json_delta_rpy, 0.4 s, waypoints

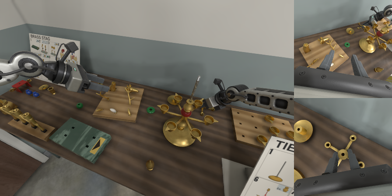R 609 -241 25, 43 25 -86, 51 -86 0, 27. L 458 230 238, 49 -59 -64, -77 -64 0, 50. Base. Head 8 45. Camera 121 11 529, 70 10 -71, 14 -99 0

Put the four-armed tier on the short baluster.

{"right": {"position": {"x": -3.4, "y": -2.1, "z": 48.6}, "grip": 0.16}, "left": {"position": {"x": -0.1, "y": 0.0, "z": 0.0}}}
